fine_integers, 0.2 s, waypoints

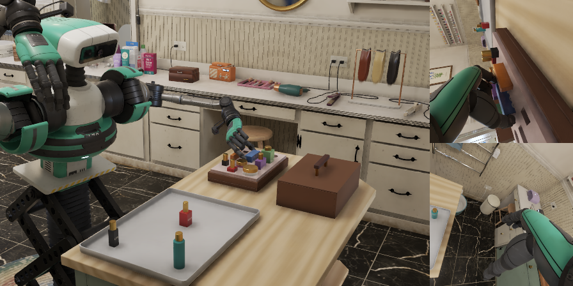R 464 -355 429, 0 0 -100, 98 -21 0, 96, tips 15 -12 123, 21 106 124, 4 106 125, -13 107 122, -28 104 102. L 393 474 63, 79 12 -61, -17 99 -2, 48, tips 15 -6 125, 14 -95 127, 6 -45 63, -10 -43 56, -22 -41 51. Base. Camera 1370 -953 691, -59 74 -32, 78 63 1
46431,-35452,42910,24423,19747,4,9600,1497,-1204,12306,2111,10565,12424,395,10633,12532,-1254,10668,12163,-2814,10436,10223,39309,47393,6258,-1994,22139,679,4826,1502,-645,12478,1420,-9482,12673,648,-4460,6308,-1022,-4264,5623,-2178,-4137,5135,0,0,0

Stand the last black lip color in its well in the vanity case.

46439,-35446,42946,24253,19909,-21,9600,1492,-1200,12307,2113,10562,12425,393,10631,12533,-1256,10666,12164,-2815,10434,10224,39306,47356,7141,-2026,22158,734,5561,1502,25,12476,1466,-9655,12628,647,-4380,7408,-1025,-3994,6579,-2085,-3864,5997,33,-3,-1
